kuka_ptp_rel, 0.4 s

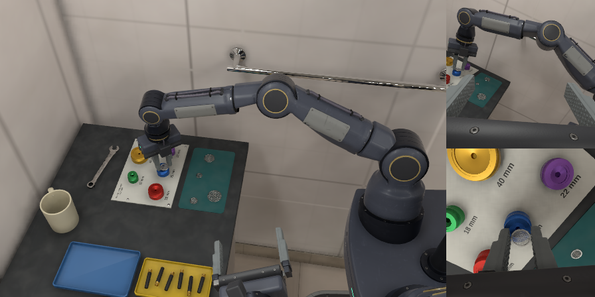R joints 10 67 6 33 -26 79 56, 674 -314 45, 0 0 -100, -86 -52 0, 25. L joints 8 20 -3 106 67 82 69, 439 90 303, 6 -100 -7, -95 -8 30, 110. Torso joints 520. Camera 468 543 1076, 2 -67 -75, -100 -3 -1

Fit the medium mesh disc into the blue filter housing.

R: PTP_REL {A1 -0.13, A2 1.07, A3 0.00, A4 -2.25, A5 0.05, A6 1.09, A7 -0.50}
R: GRIP(24.4)
